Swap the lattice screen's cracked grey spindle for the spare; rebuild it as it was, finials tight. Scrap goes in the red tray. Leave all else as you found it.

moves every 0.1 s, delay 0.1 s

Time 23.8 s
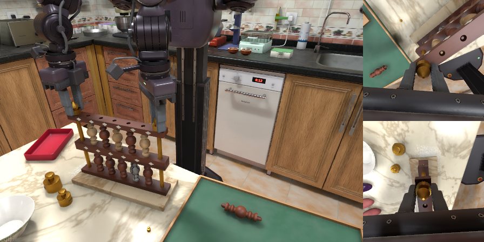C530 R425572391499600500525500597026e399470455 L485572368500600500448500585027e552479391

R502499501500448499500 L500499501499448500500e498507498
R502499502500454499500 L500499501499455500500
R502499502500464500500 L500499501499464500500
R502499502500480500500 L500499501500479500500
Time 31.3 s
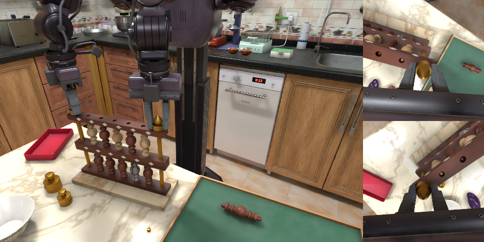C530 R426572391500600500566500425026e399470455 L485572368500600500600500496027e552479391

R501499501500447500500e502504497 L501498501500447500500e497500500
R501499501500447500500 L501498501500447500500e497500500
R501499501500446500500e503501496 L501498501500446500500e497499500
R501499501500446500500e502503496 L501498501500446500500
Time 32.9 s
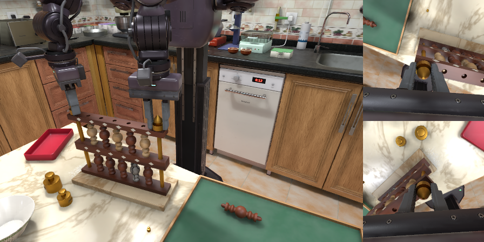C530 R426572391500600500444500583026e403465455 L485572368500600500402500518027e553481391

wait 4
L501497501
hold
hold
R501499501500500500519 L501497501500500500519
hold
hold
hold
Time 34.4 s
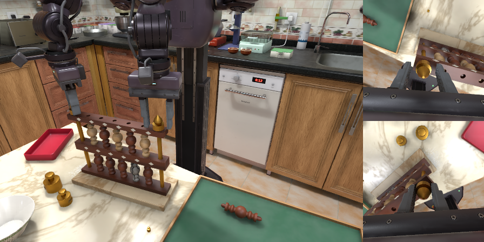C530 R426572391500600500444500583035e403465455 L485571368500600500402500517046e553481391

hold
hold
R500499502500508500500 L500499502500508500500e496496501
R500499502500522500500 L500499502500522500500
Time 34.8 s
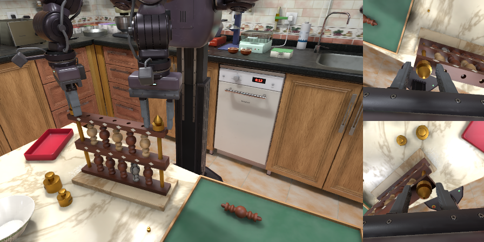C530 R426572391500600500445500584045e403465454 L485572368500600500402500519046e553481391

R500500501500536500500 L500499501499536500500
R500500501500547501500 L501500501500546500500e494491502
R500500501500552501500 L500499501500552500500
R501499501499553500500 L500499501500554500500
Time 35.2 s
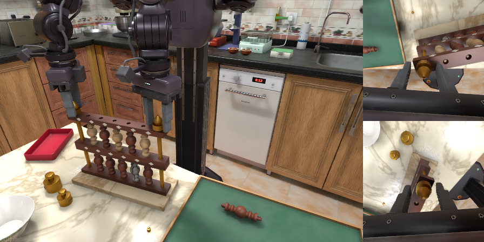C530 R426572391500600500502500600045e400469454 L485572368500600500429500571046e552477392

R500499502499553500500 L501499502500553500500e492489504
R500499502500553500500 L501499502500553500500
R500499501500554500500 L500499501499554500500
R500499501500554500500 L501499501500553500500e494497501
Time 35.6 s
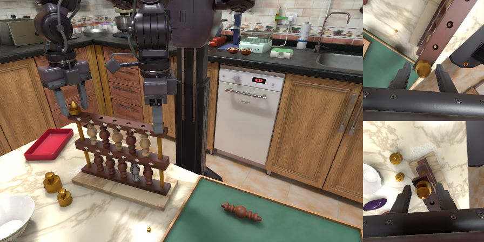C530 R426572391500600500574500567045e397475455 L485572368500600500504500600046e550472394

R501500501500554500500 L501499501500553500500
R501500501500553500500e501503498 L500500501500553500500e496501500
R501499501500553500500 L501499501499554500500e498505498
R501498501500553500500e501503498 L501499501500554500500
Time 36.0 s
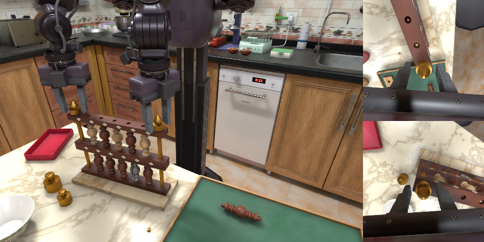C530 R426572391500600500600500491045e395479455 L485572368500600500576500565046e549470394

R501499502500554500500e502500498 L501499501500554500500e497502499
R500500502500553501500e503499498 L500499501499553500500e499505498
R500500501500553501500e503500497 L501500502500553500500e498503499
R501499501500553500500e502500498 L501499501500553500500e496501500
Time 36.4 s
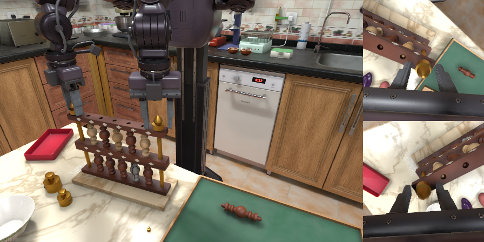C530 R426572391500600500561500421045e395479455 L485572368500600500599500489046e549470394

R501499501500554500500e502500498 L501499501500554500500e496500500
R500499501500554500500 L500499501500554500500e497503499
R500499501500554500500e502501498 L500499501499553500500
R500500502500554500500 L501500501499553500500e498502499
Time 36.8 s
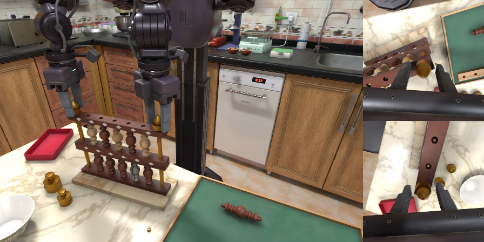C530 R426572391500600500483500401045e395479455 L485571368500600500559500419046e549470394

R501499502500553501500e503499497 L501499502500554500500
R501499501500553500500e503500497 L501500501500554500500e497503499
R501499501500554500500e503499498 L500499501500554500500e497504498
R500499501500554500500 L501499501500553499500e497503499
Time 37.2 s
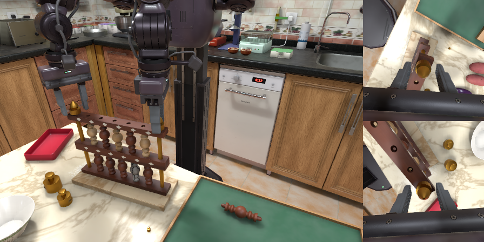C530 R426572391500600500416500445045e395479455 L485572368500600500481500402046e549469394

R501499501500553500500e502501498 L501499501500553500500e497503499
R500500502500554500500e502501498 L500499501500554500500
R500499501500549500500 L501499501500549500500e493495502
R500499501500541500500 L501499502500541500500
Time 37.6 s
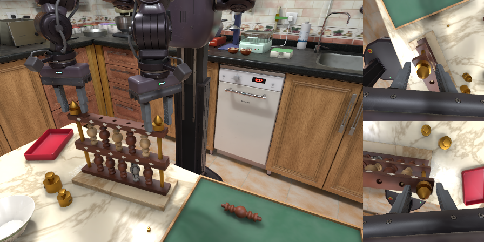C530 R426572391500600500403500523045e395479455 L485571368500600500415500447046e549469395

R500500502500529500500 L501500501500528500500
R501499501500513500500 L500499501500513500500
hold
hold
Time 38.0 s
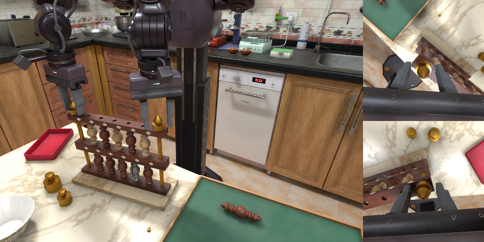C530 R426572391500600500417500555045e394482455 L485571368500600500402500479046e548467396

hold
L501500501
hold
L501501501
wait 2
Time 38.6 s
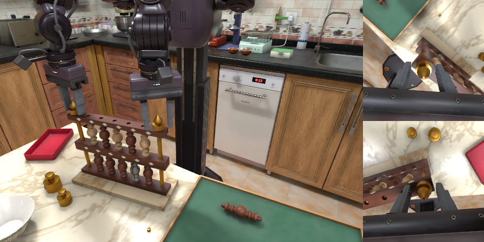C530 R426572391500600501416500555045e394482455 L485572368500600500402500478046e548467396

hold
R500500501 L500499501
R500501501499500500460 L499499501499500500460
R501501502499500500460 L499500502499500500460
R501499502500500500460 L500499502500500500460
L501499501
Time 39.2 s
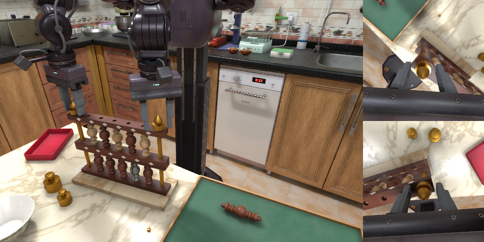C530 R426572391500600500416500555045e394482455 L485572368500600499402500478046e547467396

L501499500500500500469
hold
R500500501
R500500501500500500466
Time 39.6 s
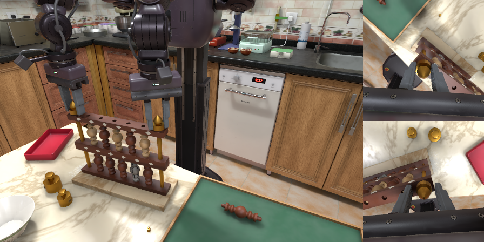C530 R426572391500600500416500555034e394482455 L485572368500600500402500478027e547467396

hold
hold
R501500501500498500500 L500499501500498500500
R501500501500485500500 L500499501500485500500
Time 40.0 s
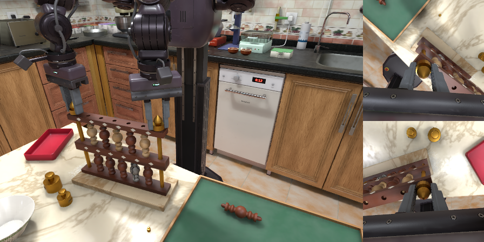C530 R426572391500600500416500555026e394482455 L485572368500600500403500478027e547467396

R501500501500470500500e505494497 L500499501500470500500
R501500501500458500500 L500499501500458500500
R501500501500451500500 L500499501500451501500
R501500501500447500500e508489497 L501499501500447501500
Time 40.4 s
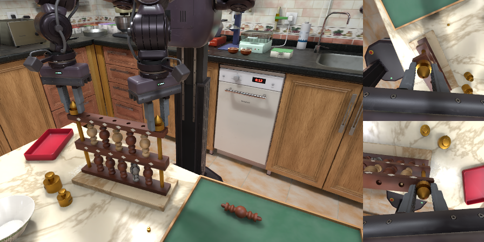C530 R426572391500600500400500507026e395479455 L485572368500600500426500433027e548470394

R501500501500446500500 L501499501500446500500
R501500501500447500500 L501499501500447500500
R501500501500447500500e509488497 L501499501500447500500
R501500501500446500500 L501499501499446500500
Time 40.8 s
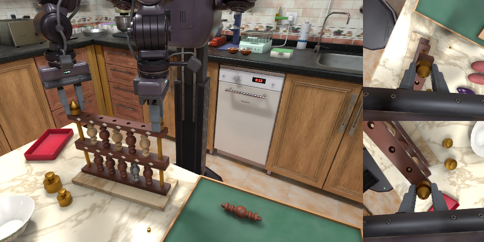C530 R426572391500600500427500432026e397474455 L485572368500600500498500400027e551476392

R501500501500446500500e505497497 L501499502499446500500e499505499
R501500501500446500500 L501499502500446500500e497501500
R501500501500447500500e503502497 L501499502500447500500e497499500
R501500501500447500500e500506497 L501499502500447500500e497500500
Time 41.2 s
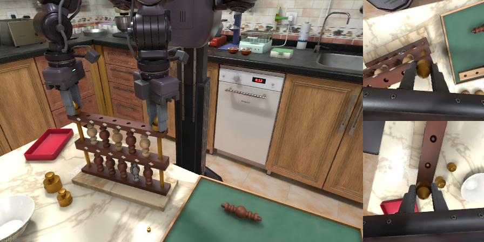C530 R426572391500600500500500400026e399470455 L485572368500600500572500431027e552479391

R501500501500446500500e501503497 L500499502500447500500
R501500501500446500500e501504497 L500499502500447500500e497501499
R501500501500446500500 L500499502500446500500e497499500
R501500501500446500500e503502497 L500499502500446500500e497499500
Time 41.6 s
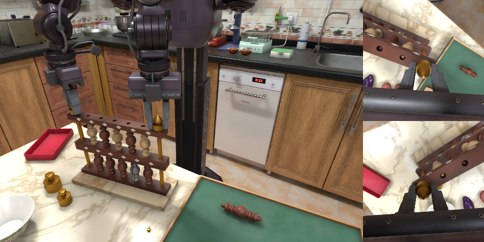C530 R426572391500600500574500432026e399471455 L485572368500600500600500505027e552479391

R501500501500447500500 L500499502500446500500e497501500
R501499501500447500500e502503497 L500499502500446500500e497500500
R501499501500446500500e499506497 L499499502500447501500
R501499501500446500500 L499499502500447500500e497500500
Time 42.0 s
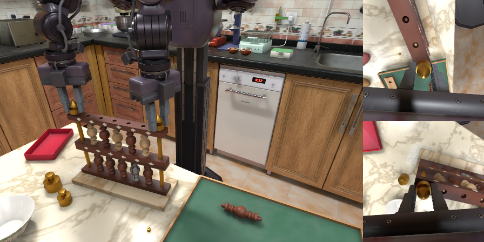C530 R426572391500600500600500508026e399470455 L485572368500600500564500577027e552478391

R501499501500446500500e503501497 L499499502500446500500
R501499501500446500500 L499499502499446501500e497500500
R501499501500447500500e501503497 L499499501499446501500
R501499501500447500500e500505497 L499499501500447500500e496500500
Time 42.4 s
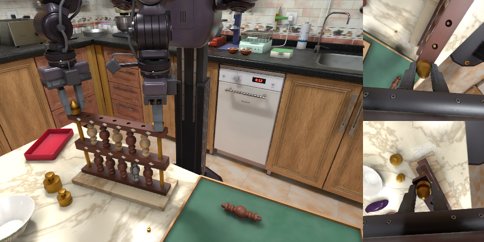C530 R426572391500600500562500579026e400470455 L485572368500600500486500599027e552479391

R501499501500446500500e501504497 L499499501500447500500e496500500
R501499501500446500500 L499499501499446500500e497500500
R500499501500448500500 L499499501499448500500e497503499
R500499501500454500500 L499499501499455500500
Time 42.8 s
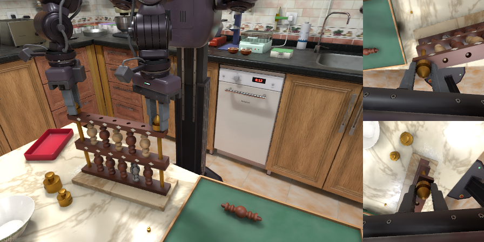C530 R426572391500600500485500599026e399470455 L485572368500600500418500558027e552479391

R500499501500464500500 L499499500499464500500e498504499
R500498501500480500500 L499497500499479500500
R500496501 L500496500
hold
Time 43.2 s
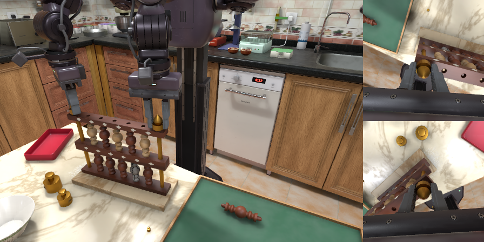C530 R426572391500600500444500583026e402466455 L485572368500600500402500517027e552480391

hold
R501496501500500500500 L500495501
hold
L500496502
R501498502 L500497501
R501499502500500500520 L500499501500500500520
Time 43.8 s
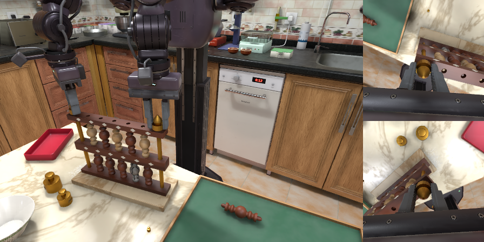C530 R426571391500600500444500583026e402466455 L485572368500600500402500517027e553480391

hold
hold
hold
hold
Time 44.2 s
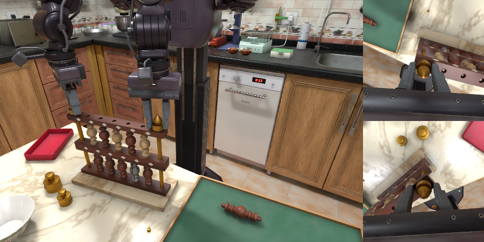C530 R426571391500600500444500583043e402466455 L485571368500600500402500517037e552480391

hold
R500500501500503500500 L501501502500502500500
R500500501500515500500 L501500502500515500500
R500500502500529500500 L501499501500530500500
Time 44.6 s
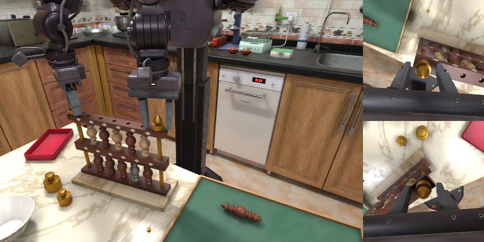C530 R426571391500600500445500584046e402466455 L485572368500600500402500519047e552480391

R500500502500542500500 L500499501500542500500
R500499502500550500500 L500499502500550500500e494489503
R500499502500553500500 L501499502500553500500
R501499501500554500500 L501499501500554500500
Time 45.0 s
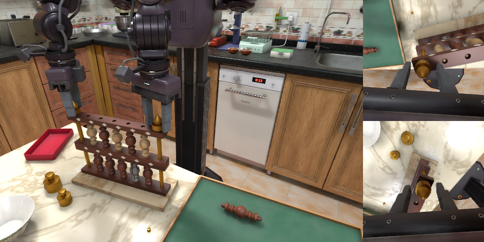C530 R426572391500600500502500600046e399471455 L485572368500600500430500571047e551477392

R501500501500554500500 L501500501500554500500e491489504
R501500501500555500500 L501500501500554500500
R501499501500554500500 L500498501499554500500
R500499501500554501500e499507497 L500498501499554500500e495497501
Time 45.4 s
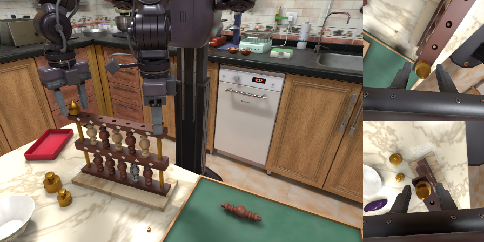C530 R426572391500600500576500565046e396477455 L485572368500600500505500600047e549471394

R500499502500554501500e502500498 L501499502500554500500e498504498
R501499501499554500500 L501500501500554500500
R501499501500554500500e502501498 L501500501500554500500e496501500
R500500502500554500500 L501499501500554500500e497502499
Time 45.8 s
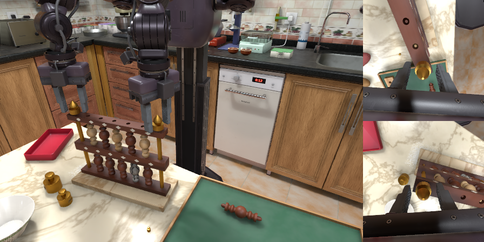C530 R426571391500600500599500488046e395479455 L485572368500600500577500563047e549470394

R501499501500554500500e503499497 L501499501500554500500e497502499
R501499501500553500500 L500499501499553500500e497503499
R500499501500546500500e503500497 L500500502499546500500
R500500502500536500500e504497498 L501500502500536500500e496500500
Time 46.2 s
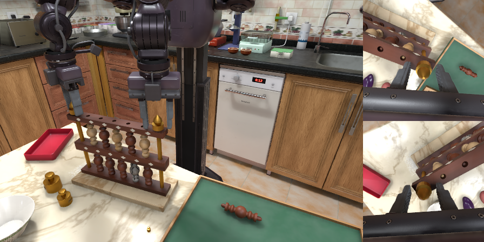C530 R426571391500600500559500419046e395479455 L485572368500600500599500486047e549470394

R501499501500521500500 L501499501500521500500
R501499501
hold
R500499501500500500460 L501499501500500500460
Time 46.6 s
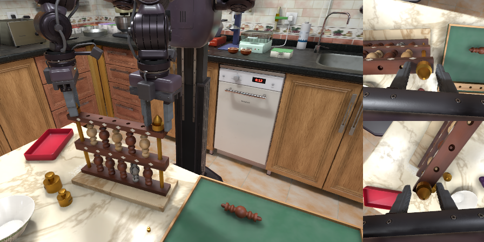C530 R426571391500600500527500404046e395478455 L485572368500600500588500453047e549470394

R500499501500500500460 L500499501500500500460
R500499502500499500460 L500499501500500500460
hold
R501499501500500501468
L501499502500499500467
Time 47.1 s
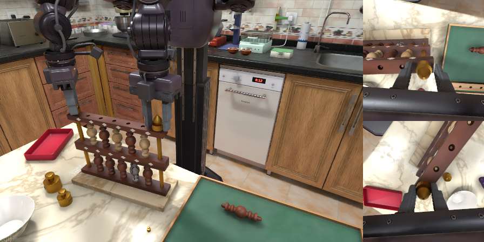C530 R426571391500600500528500404026e395478455 L485572368500600500588500453034e548470394

hold
L500499502500500500500
R501499501500498500500 L500499502500498500500
R501499501500485500500 L500499502500485500500
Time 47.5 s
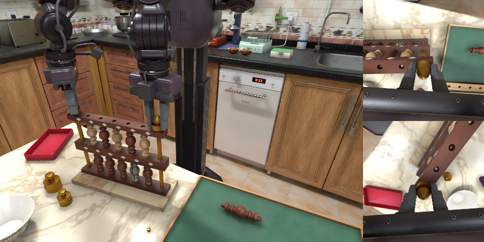C530 R426571391499600500528501404026e395478455 L485572368500600500588500453026e548470394

R501499501500470499500 L500499502500470500500
R500499501500458499500 L500499502500458500500
R500499501500450500500e508488498 L500499502500450500500
R501499501500447500500 L500499502500446500500
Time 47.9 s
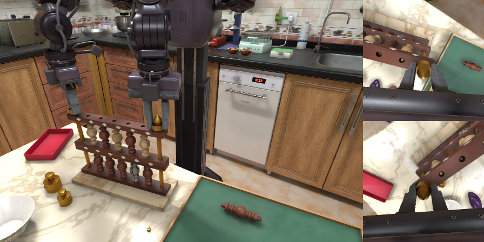C530 R426571391500600500564500423025e396476455 L485572368500600500600500492026e550473393

R501499501500446500500 L501499502500445500500e501512496
R501499501500445500500e506494497 L501499502500445501500
R501499501500445500500 L501499502500445501500e500510497
R501499501500446500500e502502498 L501499502500446500500e497503499
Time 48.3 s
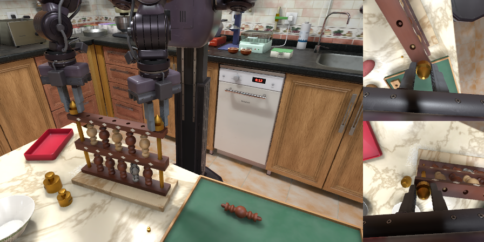C530 R426571391500600500600500495025e399471455 L485572368500600500573500568026e552478391

R501499501500446500500 L501499502500446500500e496501500
R501499501500446500500e501503497 L501499502500446500500e497500500
R501499501500446500500 L501499502500446500500e497502499
R501499501500446500500e502502497 L501499502500446500500e497500500
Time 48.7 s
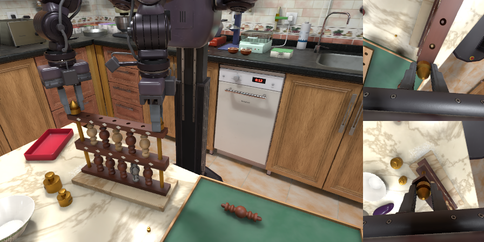C530 R426571391500600500571500571025e399470455 L485572368500600500499500600025e552478391

R501499501500446500500e500506497 L501499502500446501500e497501500
R501499501500446500500 L500499502500446500500e497500500
R501499502500447500500e506496497 L500499502500447500500
R501499502500454500500 L500499502500454501500
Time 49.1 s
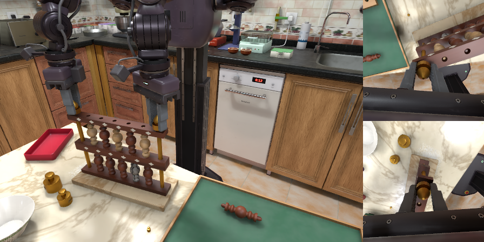C530 R426571391500600500495500600025e399470455 L485572368500600500425500566025e552478391

R501499502500464500500 L500498502500464501500
R501497502500479500500 L500497502500479500500e497503499
R501496502 L500496502
hold
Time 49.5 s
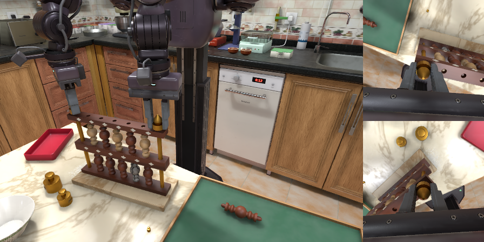C530 R426571391500600500444500583025e401467455 L485572368500600500402500518025e553481391

L500495502
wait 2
R501497502 L500497502
R501499502500500500521 L500498501499500500521
L500499501
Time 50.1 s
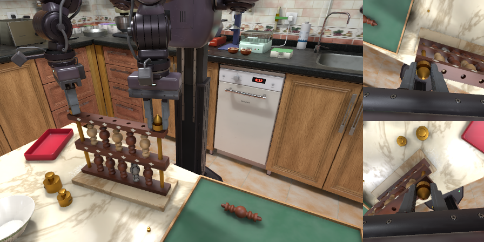C530 R426571391500600500444500583025e401467455 L485572368500600500402500518025e553481391

hold
hold
L500499501500500500500
hold
